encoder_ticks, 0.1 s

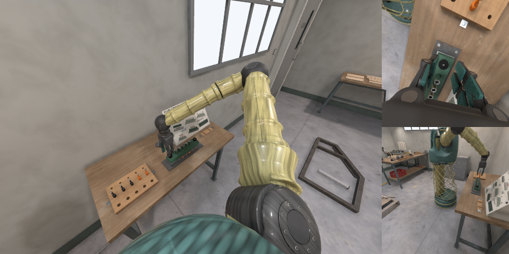R joints 118 56 42 121 -88 -61 142, 611 -297 960, 0 1 -100, 99 11 0, 40. Torso joints 751. Base. Camera 114 -58 1609, 57 -51 -64, -66 -75 0
3390,2682,2523,3424,1043,1354,3663,40,751,0,0,2048

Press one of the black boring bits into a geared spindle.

3399,2663,2540,3430,1065,1337,3502,40,750,0,0,2048
